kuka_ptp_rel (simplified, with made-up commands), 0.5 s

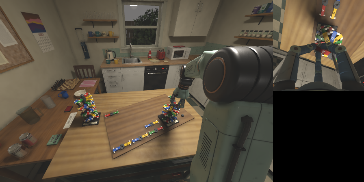R joints 39 11 101 4 63 -22, 353 -280 1128, 0 -1 -100, 95 -31 0, 13, tips 0 -15 145, 13 7 144, -13 7 144. Torso joints 303. Base. Head -25 35. Camera 50 173 1573, 75 -35 -57, -42 -91 0

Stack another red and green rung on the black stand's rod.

PTP_REL {A1 -0.18, A2 1.43, A3 2.19, A4 0.12, A5 -3.64, A6 -0.09}
GRIP(0.0)
SET_thumb({thumb_x 0.0, thumb_y -18.2, thumb_z 10.3})
SET_index({index_x 23.1, index_y 11.6, index_z 16.8})
SET_middle({middle_x -22.8, middle_y 11.8, middle_z 16.8})
